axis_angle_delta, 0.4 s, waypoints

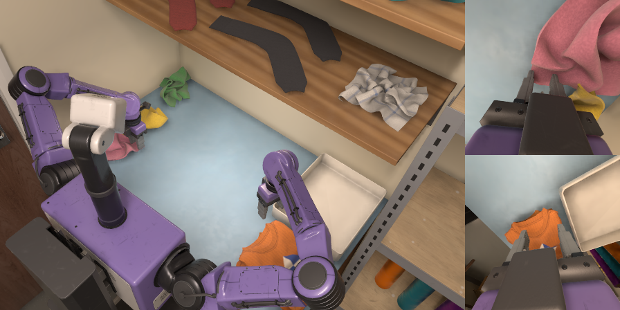R 419 -240 173, 0 0 -100, 94 -34 0, 60. L 434 385 16, 0 1 -100, 6 100 1, 34. Base. Camera -197 -507 1189, 53 37 -76, 61 -79 4

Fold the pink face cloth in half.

right position: 0.1 0.0 0.0
left position: 0.0 0.5 -0.3; rotation: -0.76 0.64 -0.13 0.2; gripper: 2.4
base: 0.0 0.0 0.0
